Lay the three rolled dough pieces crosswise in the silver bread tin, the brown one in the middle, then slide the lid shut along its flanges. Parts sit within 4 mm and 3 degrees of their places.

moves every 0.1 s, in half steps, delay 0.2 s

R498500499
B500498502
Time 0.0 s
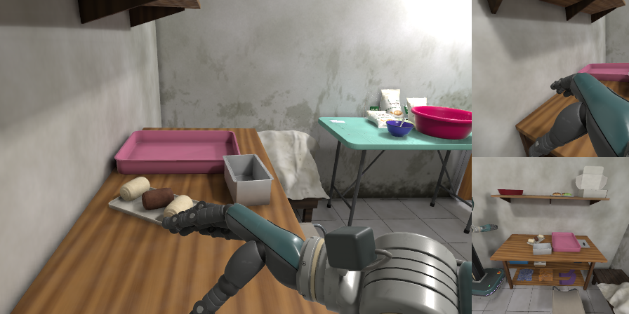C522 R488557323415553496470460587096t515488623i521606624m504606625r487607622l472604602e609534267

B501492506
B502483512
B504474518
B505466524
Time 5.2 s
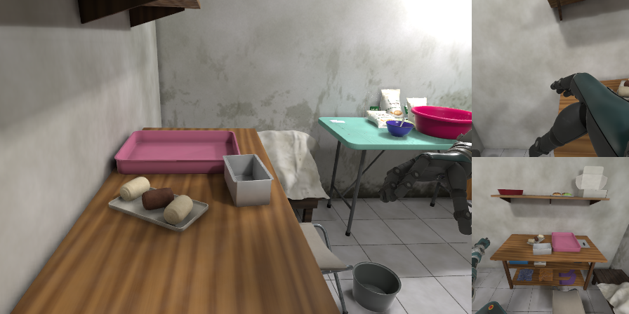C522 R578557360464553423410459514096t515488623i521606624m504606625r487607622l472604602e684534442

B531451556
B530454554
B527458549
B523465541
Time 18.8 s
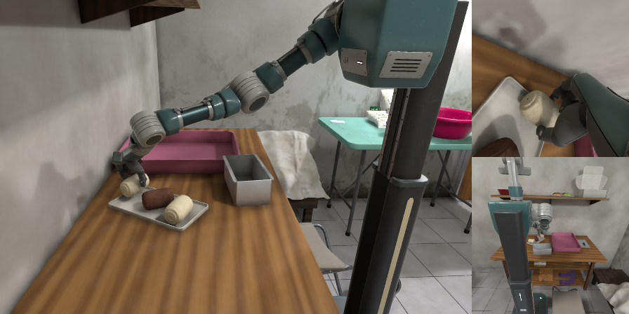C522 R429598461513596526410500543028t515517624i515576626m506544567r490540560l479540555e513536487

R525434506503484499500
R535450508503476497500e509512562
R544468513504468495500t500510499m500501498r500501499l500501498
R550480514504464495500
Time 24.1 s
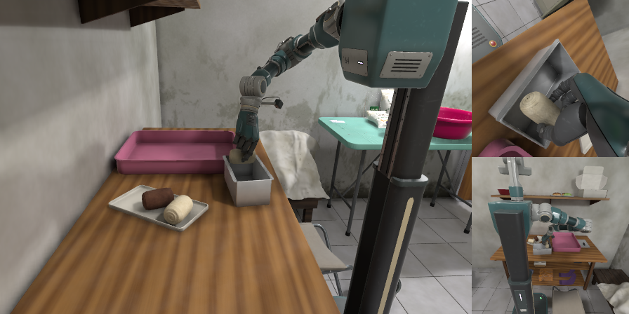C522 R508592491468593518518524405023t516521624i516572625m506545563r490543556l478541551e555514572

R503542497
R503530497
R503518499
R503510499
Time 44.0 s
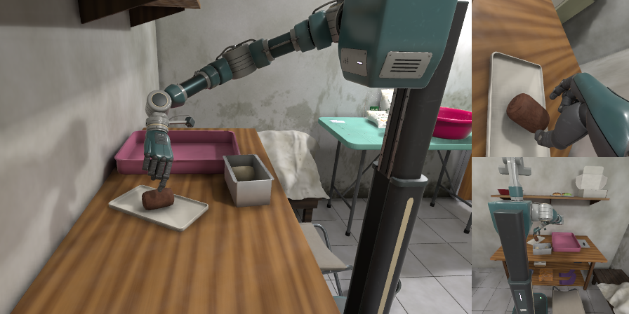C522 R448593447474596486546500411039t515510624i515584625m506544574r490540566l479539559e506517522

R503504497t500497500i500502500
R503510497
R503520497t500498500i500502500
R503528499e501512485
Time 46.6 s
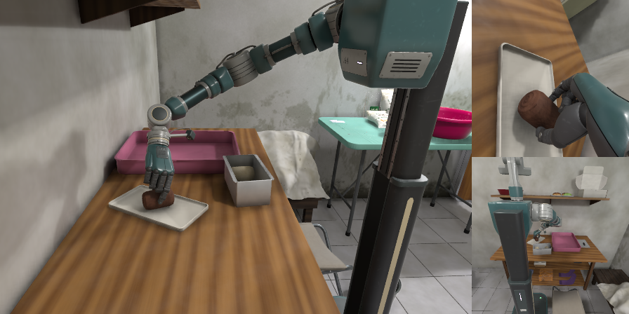C522 R448603447474595486546500411031t515515624i515577625m506544571r490540563l479539557e507521518

R508428501502502501500m500500497r500500497l500500498
R519418506m500500497r500501497l500500498e497450547
R539422515500504500500e506448563
R559432526498508499500m500500497r500501497l500501498e520452578
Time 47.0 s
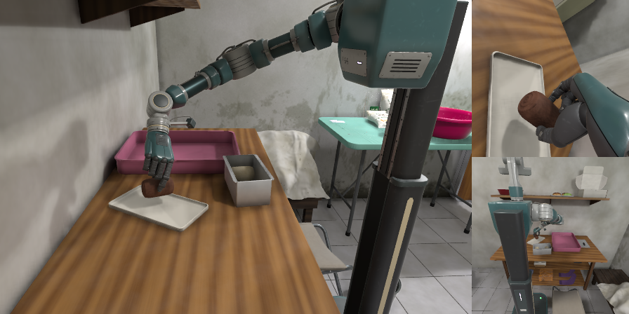C522 R449590447473595487545501411028t515517624i516575625m506544567r490540560l479539554e506514525

R579446535500510500500t500510499i500489498m500500497e531456584
R594456542500510500500e543460588
R602464542500512500500t500510499m500501498r500501499l500501499e550464584
R604472543501512498500e558470580
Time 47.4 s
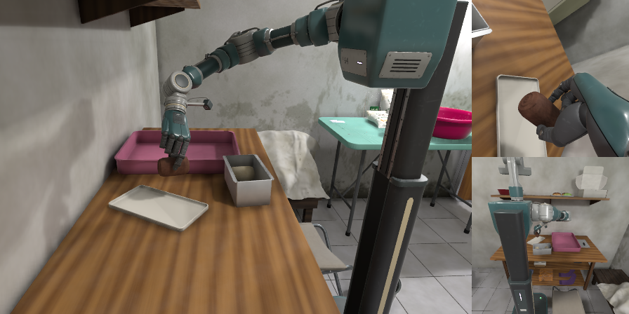C522 R464578455472595489539501408026t515518624i515574625m506544564r490541557l478540552e512504543

R604482543501512498500e560472573
R603496545501512498500r499501499l500501499e564478568
R605508545500512500500e568486561
R605516545500512500500t500510498i502490498e572492556
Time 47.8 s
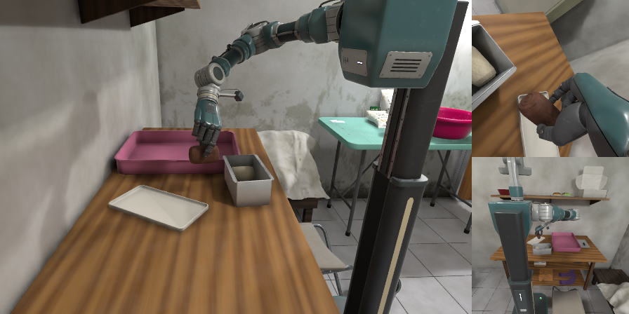C522 R485575465471595491530501405025t515519624i515573625m506545562r490542556l478541551e524498559

R600520542501512498500
R589520536501510498500
R569514527500508500500
R548510520
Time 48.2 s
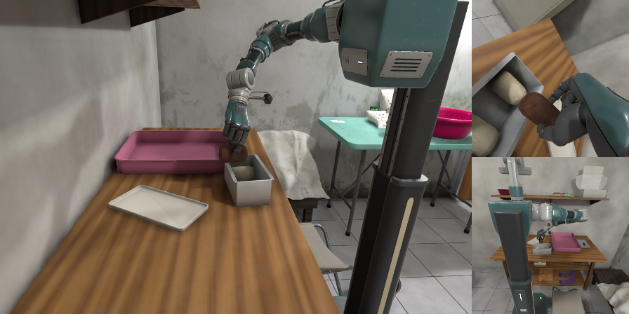C522 R505579475471595494522500403023t515520624i516572625m506545562r489542556l478542551e539497569

R527506509500502500500
R512502502
hold
hold
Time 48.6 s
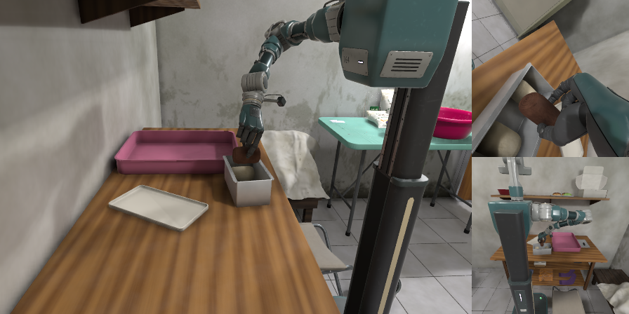C522 R511580478470595494520500402023t515520624i516572625m506545562r489542556l478542551e544497572

R503506499501502498500
R504518499
R504538499501502498500
R503552499
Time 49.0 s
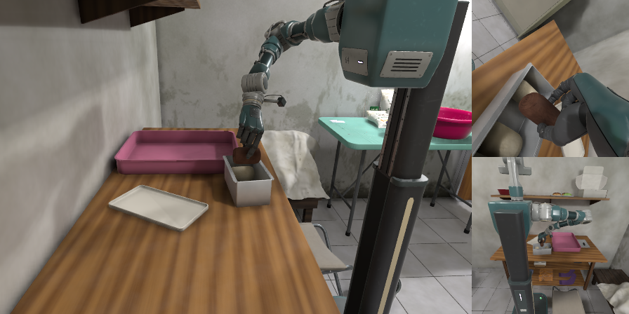C522 R511582478471596494519500402023t515521624i516572625m506545562r489542556l478542551e544497572

R503562499
R503562499500500500500
R503552499
R503536497
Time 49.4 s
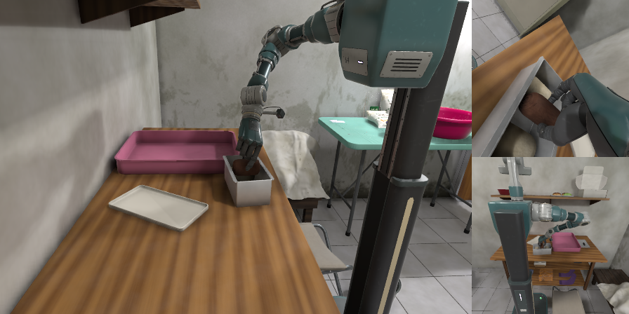C522 R511594478472596495519500402023t515521624i516572625m506545562r489542556l478542551e541503569

R503522497
R503512497
R503504499
hold
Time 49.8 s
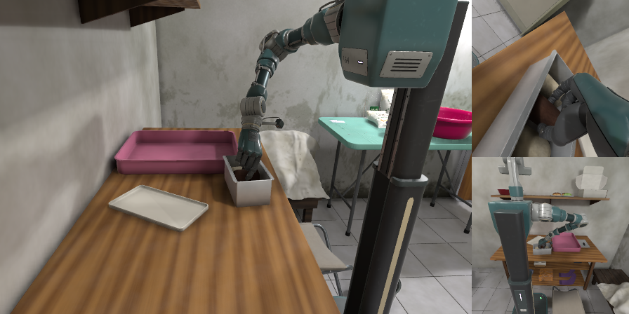C522 R511600478472596495519500402023t515521624i516572625m506545562r489542556l478542551e539506567

hold
hold
Rt500507499i500493499
Rt500502500i500498500
Rt500499500i500501500
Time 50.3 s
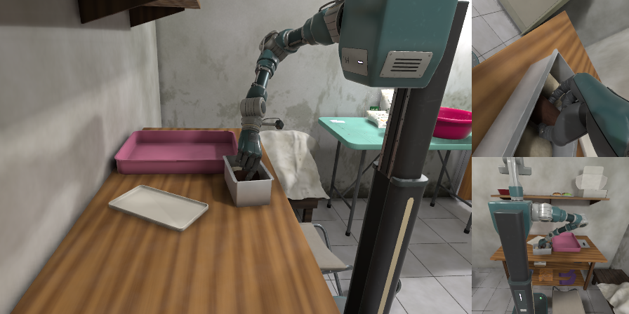C522 R511601478472596495519500402023t515521624i516572625m506545562r489542556l478542551e539506567

Rt500499500
Rt500498500i500501500
R503500497t500497500i500503500m500500501r500500501l500500501
Rt500494500i500506500m500499506r500500503l501498504
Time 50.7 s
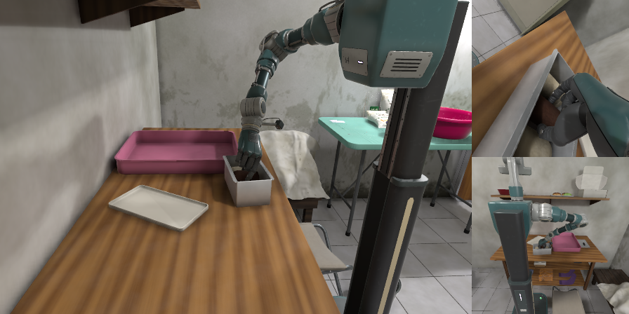C522 R511601478472596494519500402025t515519624i515573625m506545562r489542556l478542551e539506567

Rr500499503l501497504
Rt500495500i500504500m500500506r500498506l501499503
Rt500496500m500500506r500500504l501498503
Rm500500505r500500504l501498503
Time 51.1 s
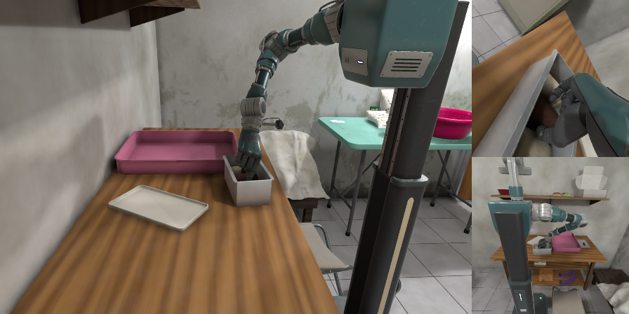C522 R511601478472596495519500402032t515515624i515578625m506544568r490542559l478540554e539506567

R503496499i499502501m500500504r500501503l501499503
R503492499m500500502r500500502
R503480497t500501500r500500502
R503468497i500499499l500500501
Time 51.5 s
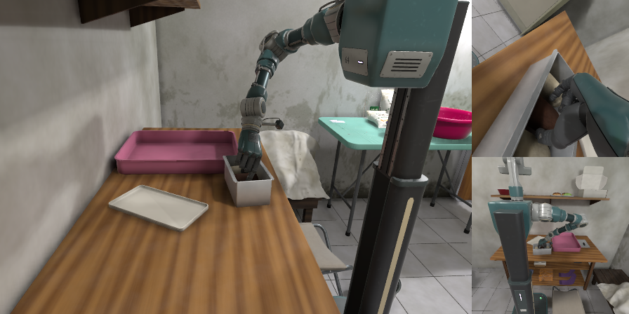C522 R511600478472596495519500402036t515512624i515581626m506544574r490541564l479538558e540505568

R503452499r500499501
R501440504500502500500r500499501l500500501
R494438519500508500500l500501501
R488446536502516501500
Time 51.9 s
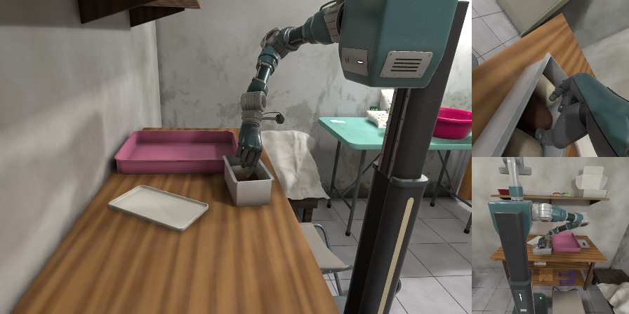C522 R511593479472596495519500402035t515513624i515580625m506544574r490541565l479538559e543501570

R478462560502524501500
R470476578502530501500
R465488592501534503500
R464492596501536503500
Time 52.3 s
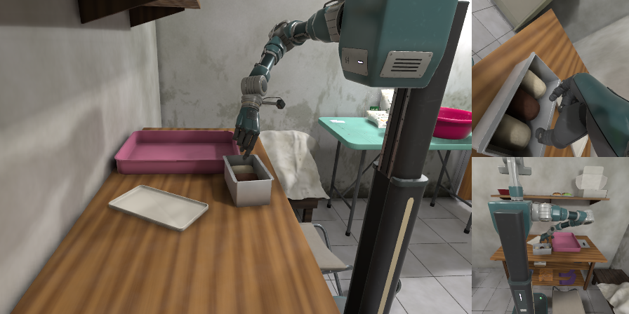C522 R507583489471596499506501400034t515513624i515580625m506544574r490540566l478539560e554494576

R463492597501536503500
R462492597502536501500
R463492597502536501500
R462492597501538503500
